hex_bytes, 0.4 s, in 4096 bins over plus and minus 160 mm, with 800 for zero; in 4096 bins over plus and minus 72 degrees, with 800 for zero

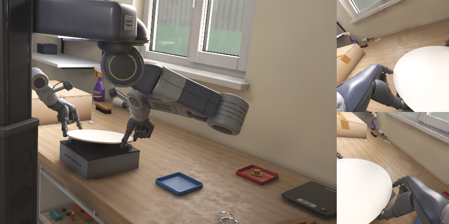R -93 411 1232, -24 97 8, 32 0 95, 54, tips 27 0 126, 20 93 127, 6 43 75, -10 40 66, -21 39 60. L -327 413 1312, 25 96 -9, -32 0 -95, 60, tips 23 3 126, 22 -100 126, 6 -44 75, -10 -40 66, -22 -39 60. Base. Camera 523, 2 23 97, 100 -9 0

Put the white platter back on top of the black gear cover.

88980B52F8008008005507757627E87B58AD7DD8008008008008008008008008008857F85388008008004E17948777E87A17DA7FD800800800800800800800800800800800800
